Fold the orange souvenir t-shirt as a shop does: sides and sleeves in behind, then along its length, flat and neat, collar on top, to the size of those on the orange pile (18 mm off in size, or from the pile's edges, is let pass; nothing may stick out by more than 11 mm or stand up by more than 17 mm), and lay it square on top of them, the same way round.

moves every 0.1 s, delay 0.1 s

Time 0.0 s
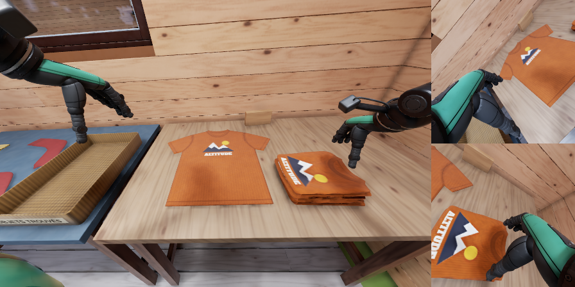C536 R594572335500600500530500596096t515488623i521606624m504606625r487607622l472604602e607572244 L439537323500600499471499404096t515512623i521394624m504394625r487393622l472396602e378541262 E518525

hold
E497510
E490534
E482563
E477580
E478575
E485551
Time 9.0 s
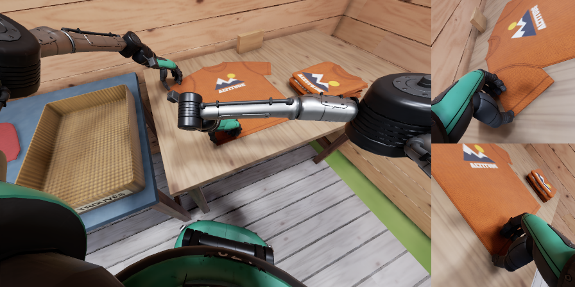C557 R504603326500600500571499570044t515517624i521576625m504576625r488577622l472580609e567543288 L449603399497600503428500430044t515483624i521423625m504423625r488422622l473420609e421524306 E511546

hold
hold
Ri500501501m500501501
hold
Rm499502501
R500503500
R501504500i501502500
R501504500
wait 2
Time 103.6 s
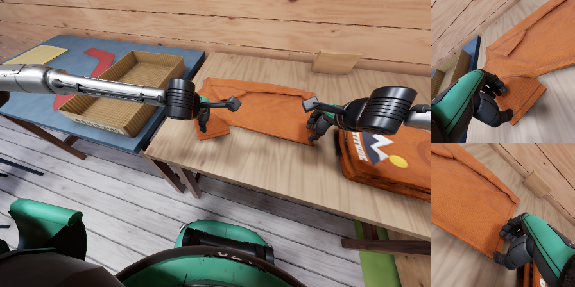C557 R575597321500600502531498595034t515522624i521571625m504572626r488572622l473574609e625524238 L490597330500600501494501400037t515479624i521427625m504427625r487427622l472424610e405527297 E511546

R499513498 L500513500
R500511499 L500512499
R500509499 L500509500
R500507500 L500507499
L500504500
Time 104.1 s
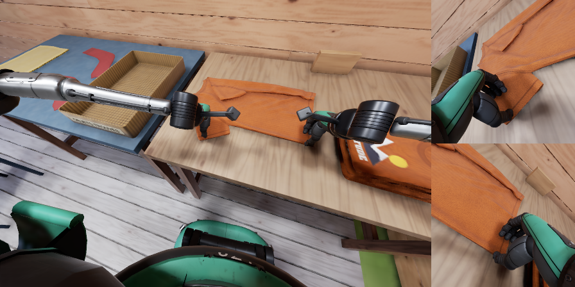C557 R575602321500600502531498595034t515522624i521571625m504571625r488572622l473574609e625525240 L490603331501600502494502400037t515479624i521427625m504427625r487427622l472424610e406529298 E511546

hold
Lt501501501
Rm501500500
hold
Rt500504500i500498500m500499500r500495500l500496500 Lt501499500r500504500l500504500
Rt501513498i500494499m500497500r500494500l500495500 Lt501488498i500506499m500503500r500505500l500505500
R500502501t502524493i500488497m500494498 L500503501t503476494i499513498m500506499
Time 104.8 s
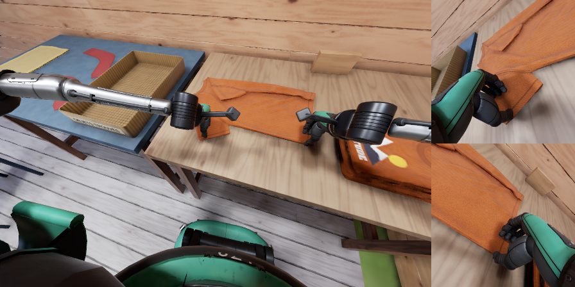C557 R575602321500600502531498595032t515524624i521571625m504571625r488570622l473572609e625525240 L490603331501600501494501400037t514479624i521427625m504427625r487429622l472426610e406529298 E511546

R501502502t503530489i499483496m500491498r500497500l500496500 L500503502t504468489i499517496m500509498l500503500
Rt502523490i499486496m500492498r500497500l500496500 L500502502t503475490i499514496m500509497r500503500l500504500
R501501501t501513495i499490497m500494499r500496500l500496500 L499501501t501486494i500511497m500508498r500505500l500505500
Rt501511496i500490497m500495500r500496500l500496500 L499501501t501491497m500506499r500506500l501505500
R500501501i500489497r500496500l500497500 Lt501490496i500510497m500504500r500505500l501504500
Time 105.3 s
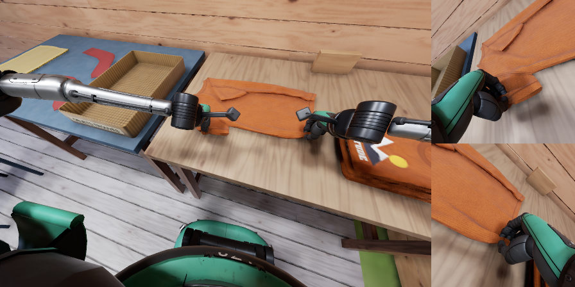C557 R575602321500600502531498595000t517546618i520561623m504562623r488563622l472565609e625525240 L490603331501600502494502400000t517453617i520440623m504438622r487435622l472433610e406529298 E511546

R500501501t501513495i500487496m500494499r500496500l500496500 L500501502t501489495i500512496m500504500r500504500l500504500
R501501502t501513494i500486496m500494498 L500501502t501488495i500513496m501504500r500504500l500504500
Rt501515493i500486495m500493498r500497500l500497500 L500501502
R501502502i499485495r500497500l500497500 L500501502t501487494i499514495m500504499r500503500l500503500
Rt501516493m501493498 Lt500486494i499515495m500504499r500503500l500503500
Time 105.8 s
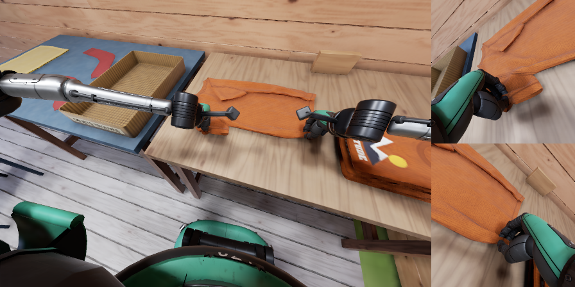C557 R575602322500600502531498595000t517546619i521560624m504560624r488558622l472560609e625525241 L490603332501600502494502400000t518452618i522440624m505442623r487441622l472439610e406529298 E511546

R501502502i499485495 L501501502
Rt502517492i500484494m501493498r500499500l500499500 L501501502t501485493
R501502502t502517491r500498500l500498500 L501502502i499517494m500504499r500502500l500502500
Rt501518491i499483494m500492497 L500502502t500484492
Rt501518491 L500502501r500502500
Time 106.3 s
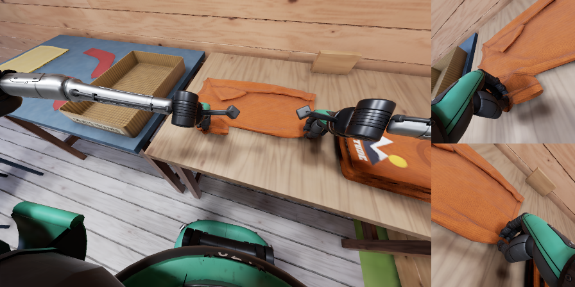C557 R576602323500600502531498595000t518546620i521560625m504558625r488555622l472557609e625525241 L490603333501600502495502400000t518452619i522440625m504445623r487444622l472442610e406529298 E511546

Ri499482494 Lt500483492i498518494m500503499l500501500
Rt502519491i500482493r500499500l500499500
Li498518493m500503499r500502500l500501500
Rt502520490i500482493m501492497r500499500 Lt501481491i498519493m500504499l500502500
Ri500481493r500499500l500499500
L500502501t501481490r500502500
R501501501499500500500 L500499501t501480490i498520492m501504499l500501500
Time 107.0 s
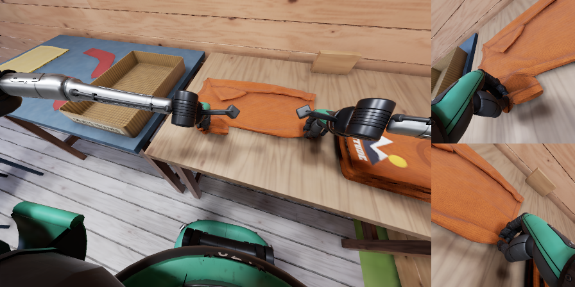C557 R576602323500600502531498595000t518546621i521560626m505558625r488553622l472555609e625525241 L490603333501600502494502400000t518452621i521440626m504447623r487447622l472445610e406529298 E511546

R501499501498500500500t501521489m500491496r500499500l500499500 L500496502m501504498l500501500
R501497502497500501500 L500492503500501500500i499521492
R501494503497500501500i498481492 L501488504t502480489m500505498r500501499l501501500
R500492503497500501500 L502485504499502500500
R500491503497500501500i498480492r500499500 L502484506i501522491r500501500e500490499
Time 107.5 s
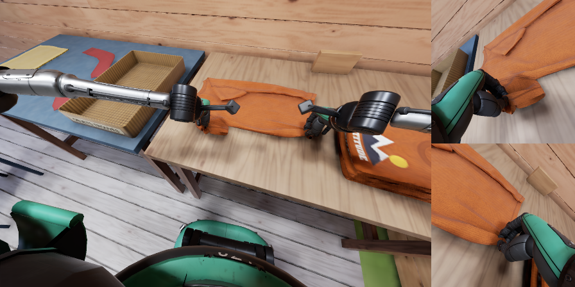C557 R576600323499600498531502595000t517547621i520560626m504554623r488552622l472554609e624524241 L490599334501600502493502400000t517452621i519439626m504447624r487449621l473447610e405528297 E511546

R501491504496500501500 L502484508499502500500l500501500e500490499
R502491505496500501500 L502483509t502479489m501505498e500490499
R503492506495500501500 L502484510499502500500m501505498r500501500
R503491507495500502500 L503482512499503500500i495521492
R503491508494500502500 L504481515498504501500
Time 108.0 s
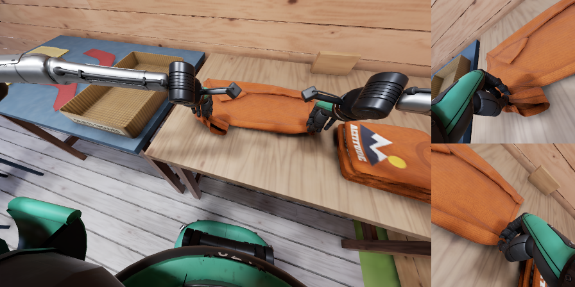C557 R577596326497599490531510595000t516547621i519560626m504553623r488552622l472554609e623522244 L491591339500600500489500401000t518450621i526441626m504448624r487450622l473447610e406524297 E511546

R503491510493500503500 L506480518497505501500l500501500
R504490513492500503500 L507479523497506501500i494521491m500505497r500501500
R505491514491500503500 L508481526496507500500
R505494514491500502500e490492517 L508484527496507500500
R504496514492500503500 L508488527496507501500t502479489
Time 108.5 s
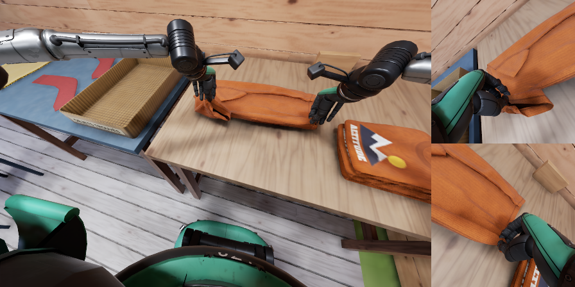C557 R579592332492597476530525592000t516547620i519560626m504553623r488552622l472554609e620519250 L495582350499600493479493402000t517451621i524441627m503449623r487451622l472448610e410521299 E511546

R504498513492500503500 L508495527496507501500i496522491m501505498e517496509
R504500511491500503500 L509500527496507501500
R504502511491500502500 L509505527496507501500
R504502511491501503500 L509507527495507502500
R503503509491500503500 L508509525495507502500m501506497l500501500
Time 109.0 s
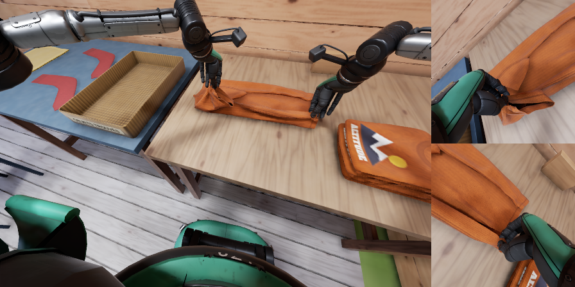C557 R580592337488592462529540587000t516547620i519560626m504553623r488552622l472554609e615519258 L499582363495599485468485407000t517450621i522440627m503448624r487451622l472448610e419521304 E511546

R502503508492500503500 L508508523496506502500
R502504507493500502500 L506510519496505502500
R502504505493500502500 L506510517496505502500
R502505504494500502500 L505511515496504501500
R501505504494500502500 L505511514497503501500
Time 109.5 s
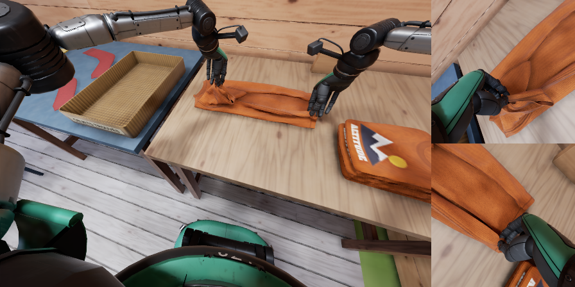C557 R581594340484585450527552581000t516547620i519560626m504553623r488552622l472554609e610521265 L502587373490597478459476412000t517450621i522440627m504448624r487451622l472449610e431525308 E511546

R501505503495500502500 L504513512498503502500
R500505503495500501500 L503512511498503502500
R501505502496500501500 L503512509498503501500
R501505501496500501500 L502510508498502501500
R501504501497500501500 L502510506498502501500
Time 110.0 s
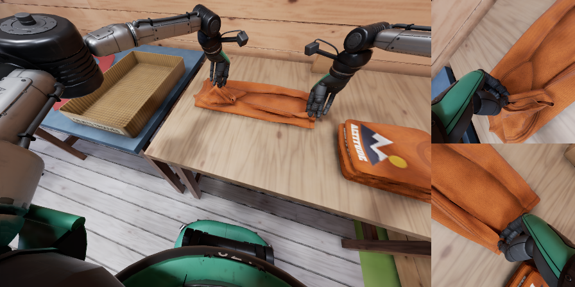C557 R582596341482580443525560576000t516547620i519560626m504553623r488552622l472554609e606524269 L504593378487596474456471415000t517450621i522440627m504448624r487451622l472449610e439530310 E511546

R500503501498500501500 L502507505
hold
hold
hold
hold
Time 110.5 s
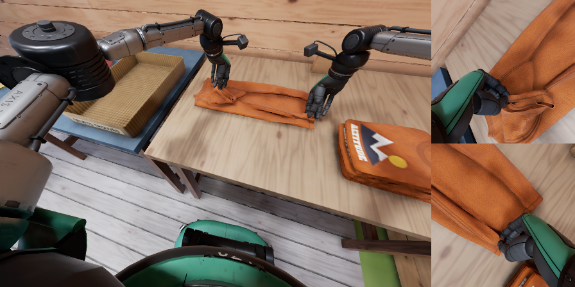C557 R582597341481579442525561575000t516547620i519560626m504553623r488552622l472554609e605525270 L504595379486595473455470416000t517450621i522440627m504448624r487451622l472449610e442531310 E511546

L500500500
R500500501 L500500501
R501500502 L501500502500501500500
R501500504 L502499504
R502500505e494498506 L503500506501501499500
R502500506 L503499508502501499500
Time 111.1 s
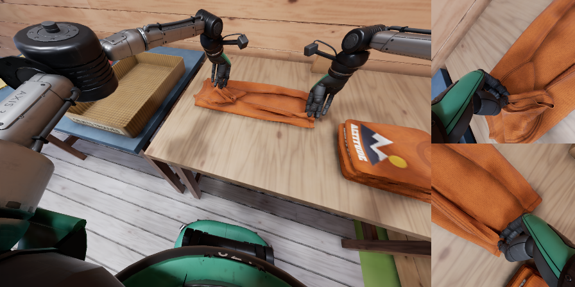C557 R582597343481579442525561575000t516547620i519560626m504553623r488552622l472554609e604525271 L505595381486595474454470416000t517450621i522440627m504448624r487451622l472449610e444532311 E511546

R503499507 L503499509502501499500
R502500507 L503499508502501499500
R503501507 L504500508502501499500
R503501506 L503500507
R502500505 L502500506501501500500
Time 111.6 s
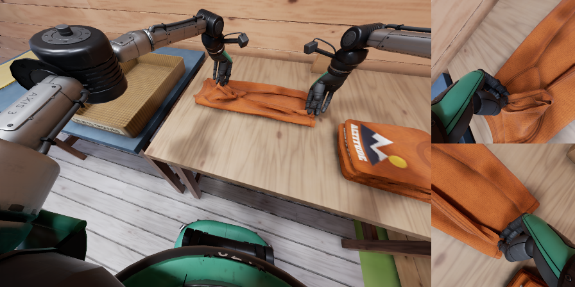C557 R584597346481579442525561575000t516547620i519560626m504553623r488552622l472554609e601526274 L507595385487596477453474416000t517450621i522440627m504448624r487451622l472449610e448533311 E511546

R501500503 L501500503501501500500
hold
L500499500
R500499500
hold
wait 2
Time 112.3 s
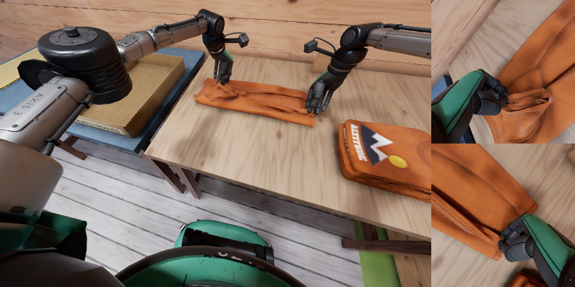C557 R584597347481579442525561575000t516547620i519560626m504553623r488552622l472554609e600526274 L507595386487597478452474416000t517450621i522440627m504448624r487451622l472449610e449533311 E511546

hold
L500499500
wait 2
L500499499
hold
Rt502518492i501481493m500496499
Rt501512496i501485495m500498500 Lt501487493i498518493m501504498r500498500l500498500
Rt500507498i501487496m500499500l500499500 Lt499501500i498510496m501499500r500495500l500495500
Rt499504499i501488497r500499500l500498500 Lt499511503i499504498m500496501r500493500l500493500
Rt499501500i500489497m500499500 Lt498513504m500495502r500494500l500494500
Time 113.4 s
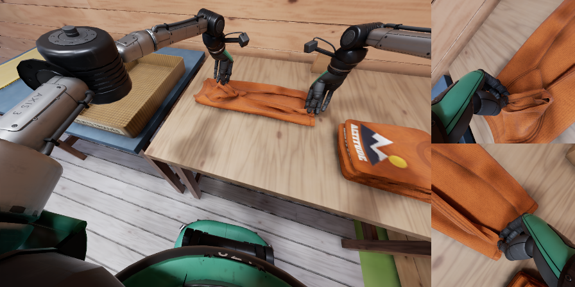C557 R584597347481579442525561575000t517547621i520561627m504554624r488551622l472554609e600526274 L507595386487597478452474416000t517451621i522440627m504448624r487448622l472446610e449533311 E511546

Rt498499500i500491497 Lt498515504i499505498m500495502l500496500
Rt498499500m501500500 Lt498512502i499500499m500496501r500496500l500496500
R500499500t498497501i500494498m500501500r500502500l500502500 Lt500504500i500498500m500498500
Rt499494501i500498499m500503500r500506500l500505500 Lt500500499r500498500
Rt499493502i500500499m500504501r500507500l501506500
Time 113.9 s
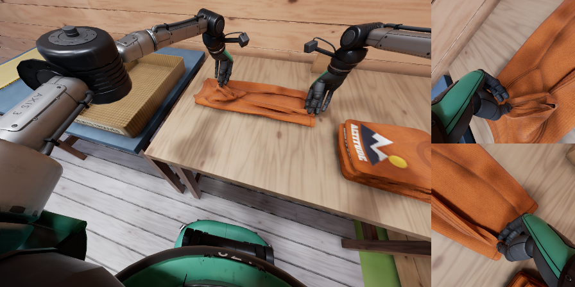C557 R584597347481579442525561575000t516542623i521557626m504554625r488551622l472553609e600526274 L507595386487597478452474416010t515467625i521443625m504442626r487441622l472440610e449533311 E511546

R500499499t499493501i500502500m500504501r500506500l501506500
Rl500505500 Lt500499500
Rt500497500i500503500m500503500r500503500l500504500 Lt500502501i500497501m500498500r500498500l500498500
R500499500t500498500r500503500l500503500
R499498500t500498500i500502500m500502500r500503500l500503500 L500499500t500503500i500496500m500497500r500497500l500497500
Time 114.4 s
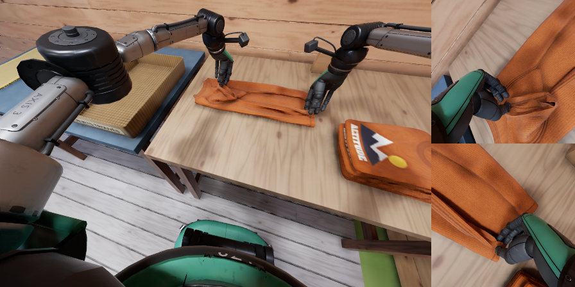C557 R584597347481579442525561575010t515534624i521559625m504559625r488559622l473561609e600526274 L507595386487597478452474416010t515466624i521441625m504441626r487440622l472438610e449533311 E511546

R499498500t500497500i500503500m500503500r500503500l500503500 Lt500502500m500497500r500497500l500497500
R500498500t500497500r500503500l500503500 Li500499500m500499500r500499500l500498500
R500498500t500496500i500504500m500504500r500504500l500503500 Lt500503500i500497500m500497500r500497500l500497500
R500497500m500502500 Li500498500r500498500
Rt500497500i500503500m500503500r500503500l500503500 L500499500501500499500t500504500i500496500m500496500r500496500l500496500
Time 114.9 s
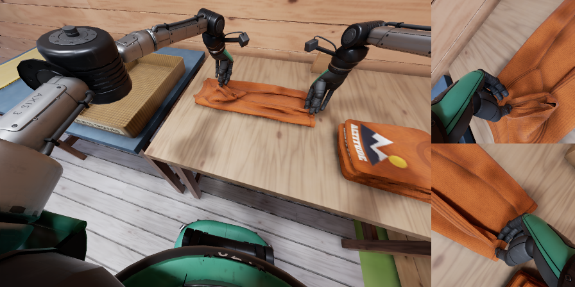C557 R584596347481579442525561575019t515530624i521564625m504564625r488564622l473566609e600526274 L507594386487597478452474416017t515469625i521437625m504437625r487436622l472434610e449533311 E511546

R500497501501500499500t500498500i500502500r500502500l500503500 Lt500502500i500498500m500498500r500499500l500499500
R501497504503500499500t500498500i500502500m500502500r500502500 L501498503503500498500t500503500i500497500m500498500r500498500l500498500e497496501
R503497507505500498500t500498500i500502500m500502500r500502500l500502500 L503497506504500498500m500498500r500498500
R504497511506500498500 L504496509505500497500l500498500
R505496513506500498500t500498500i500502500m500502500r500502500l500502500 L506497510505500497500t500502500i500498500m500498500r500498500l500498500
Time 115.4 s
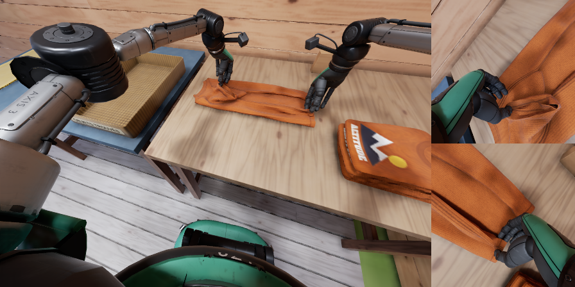C557 R585595349482582446526557578025t515527624i521567625m504567625r487568622l473569609e600525274 L508594388490598482451479415025t515473625i521433625m504433626r487433622l472431610e448532311 E511546

R504496514506500498500r500501500 L505496511505500497500
R504496513506500498500t500498500m500502500r500501500l500502500 L505496510505500498500m500498500r500498500l500498500
R503495510506500498500m500501500 L503495507505500498500
R502494507506500498500i500501500m500501500r500501500 L503494504504500497500t501502500i500499500l500498500
R502491504507500498500 L500491501504500497500
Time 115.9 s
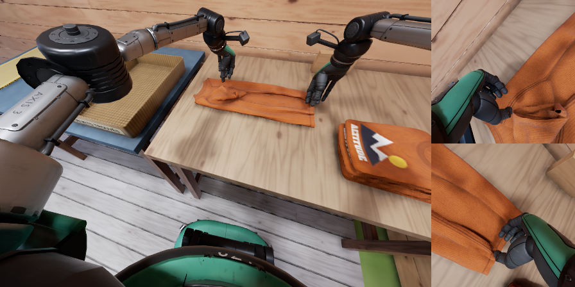C557 R587594356485588454528548583029t514525624i521569625m504569625r487569622l472572609e600525274 L511592393494599490450488414028t514475624i521431625m504431626r487430622l472429610e449532311 E511546

R501488502508500498500t501498500i500502500m500501500r500502500l500501500 L500488499503499498500i500499500m500499500r500499500
R500484500508500498500r500501500 L499484498503499498500t500501500
R500481500508500497500m500501500r500501500l500502500e510485488 L500481498503499498500t500501500i500499500m500499500r500499500l500499500
R500478500508500497500t500499500m500501500r500501500e509484488 L499478498503499498500m500499500r500499500
R500475499508500497500t500499500i500501500m500502500e509484488 L499476497503498499500t500501500i500498500m500499500r500499500l500498500
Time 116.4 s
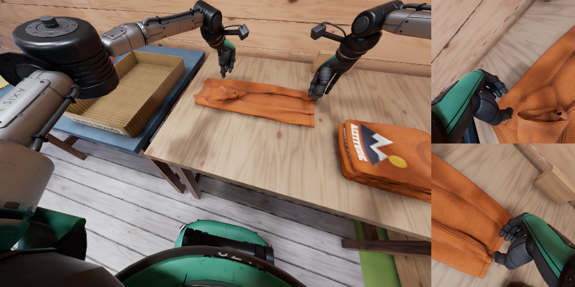C557 R587587357489594467529535589032t515523624i521571625m504570625r487571622l472573609e605519269 L511585393498600495451495413032t515477624i521430625m504430626r487429622l472427610e443529310 E511546

R500473499508500498500m500501500 L498474496503498498500t500501500
R500474499507500498500 L498475495503499498500
R500482499505500499500 L499482497
R499492499 L500492498501500500500
R500499500500500500500 L500500499
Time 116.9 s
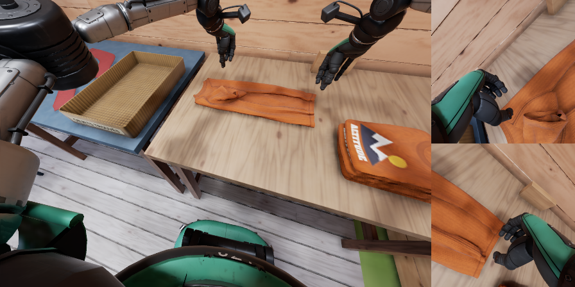C557 R588576357492597478530524592034t515522624i522571625m504571625r487572622l472574609e609514264 L510574392500600500453500412034t515478624i521428625m504429626r487428622l472426610e438524310 E511546

hold
hold
hold
hold
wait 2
L500503493500502500500i500501500l500501500
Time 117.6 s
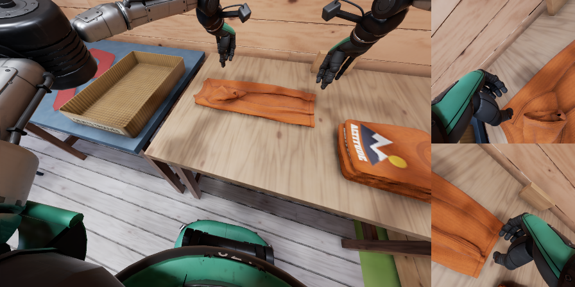C557 R587576357492597477530524592034t515522624i522571625m504571625r487572622l472574609e608514264 L510575392500600500453500412034t515478624i521428625m504429626r487428622l472426610e438524310 E511546

L501506486500504500500t500499500i499500500m500501500r500501500e488499498
R499499499 L501510479500507500500i500501500e483498497
L501512475500508500500t500498500i500502500m500502500r500502500l501502500
L501515472500510500500t500495499m500502499
L502516472499511500500t500498500i500502500m500502500r500502500
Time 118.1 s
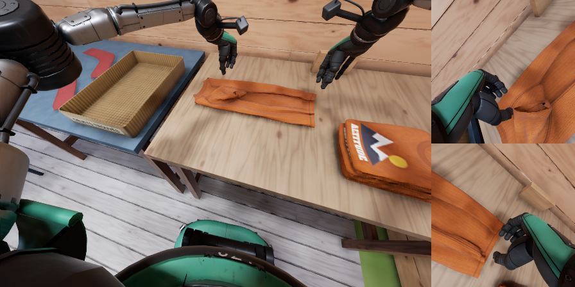C557 R587576357492597477530524592034t515522624i522571625m504571625r487572622l472574609e608514264 L511580381500600501443501418030t515476624i521430625m504431625r487430622l473428610e430524308 E511546

L502518474499512500500t500496500i500502500m500502500l500502500
L501519477499512500500t501492498i500504499m500503499r500502500
L501519484500511500500t500499500i500501500m500501500r500501500
L501519491500508500500t500502500
L501517495500505500500
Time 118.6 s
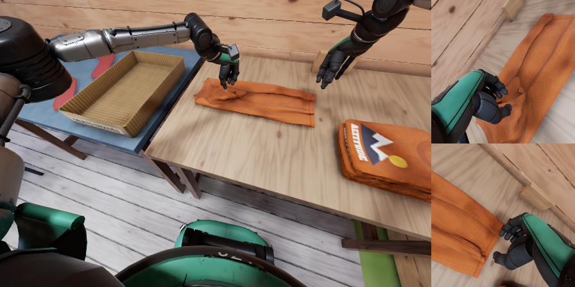C557 R587576357492597477530524592034t515522624i522571625m504571625r487572622l472574609e608514264 L512589372500600500429500430023t515471624i521433625m504433625r487432622l473430610e425529307 E511546

L500516497
L500514498e501503500
L500513499e503502501
L500510499
L500508499
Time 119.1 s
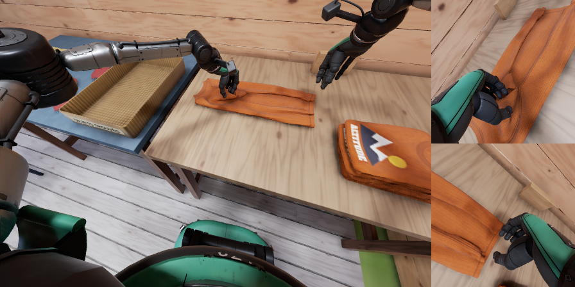C557 R587576357492597477530524592034t515522624i522571625m504571625r487572622l472574609e608514264 L512596371500600500428500431026t515473624i521432625m504433625r487432622l473430610e425532307 E511546

L500504500
hold
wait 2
L501501500r500504500l500504500
L502502501t501489498i500506499m500503499r500506500l500506500
L502502501t502478493i499512497m501507498
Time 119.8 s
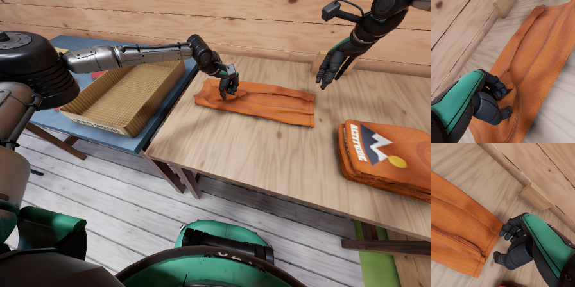C557 R587576357492597477530524592034t515522624i522571625m504571625r487572622l472574609e608514264 L512598371500600500428500431025t515473624i521432625m504433625r487434622l472432610e426532307 E511546

Lt503470488i499517495m501509497l500504499
L501500501t502477490i499513495m500508497r500503500l500503499
L501500502t502485494i500510497m500506499r500503500l500503500
L502500502i500511496m500504499r500503500l500503500
Lt502486494i500513496m500505499r500503500l500503500
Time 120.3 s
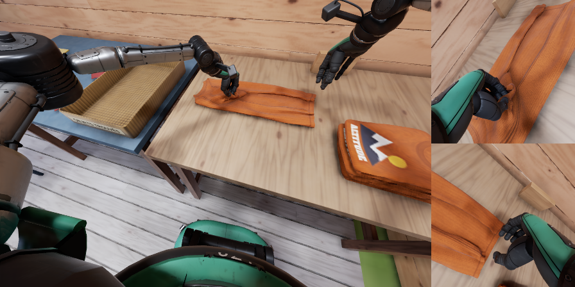C557 R587576357492597477530524592034t515522624i522571625m504571625r487572622l472574609e608514264 L513598372500600500428500431000t517454619i521441624m504442623r487440622l472438609e427533308 E511546

L501499501t502485493i499515495m500506498r500504500l500504500
L501499501
L502499501t501484492i499516494m500505498r500503500l500503500
Lt502483492m501505499
L501500501r500502500
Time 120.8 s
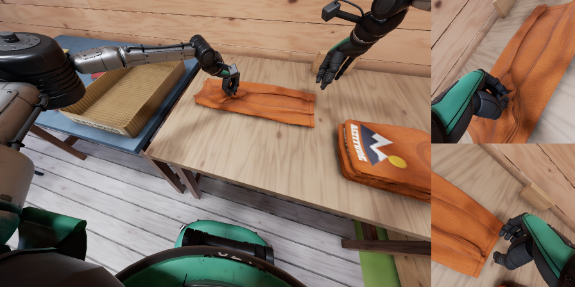C557 R587576357492597477530524592034t515522624i522571625m504571625r487572622l472574609e608514264 L513598372500600500428500431000t517453620i521441625m504444623r487445622l472443609e428533308 E511546

Li498517494m501506498l500501500
Lt501482491l500502500
Lr500501500
Li500518493m500507498r500501500
hold
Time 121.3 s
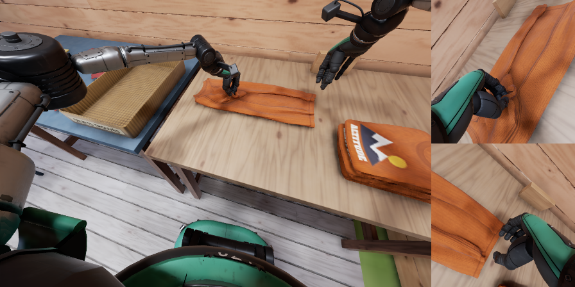C557 R587576357492597477530524592034t515522624i522571625m504571625r487572622l472574609e608514264 L514598373500600500428500431000t517453620i520441625m505445624r487447622l472445609e428533308 E511546

Lt502481490m500507497r500501500l500501500
Li498519493r500502500
Lm500506497
Ll501501500
Lt501480490
Li498519492l500501500
Lm501506497r500501500l500501500
L500499500t501479489
L501497501499500501500
